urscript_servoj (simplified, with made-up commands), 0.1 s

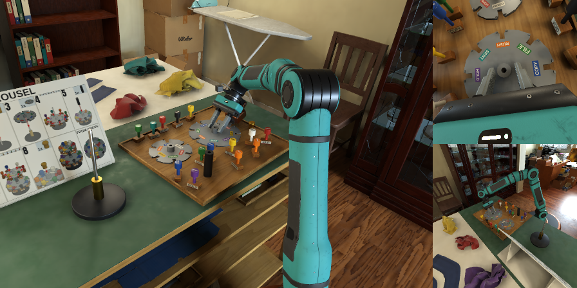R joints 28 18 95 32 93 49, 706 -214 849, -8 64 -77, 99 12 0, 42. Camera -179 600 1523, 62 -58 -53, -65 -76 7
servoj([0.4943, 0.3112, 1.6523, 0.5549, 1.6175, 0.8573])
rq_move(157)

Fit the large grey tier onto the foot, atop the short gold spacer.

servoj([0.4945, 0.3111, 1.6517, 0.5552, 1.6194, 0.8581])
rq_move(250)
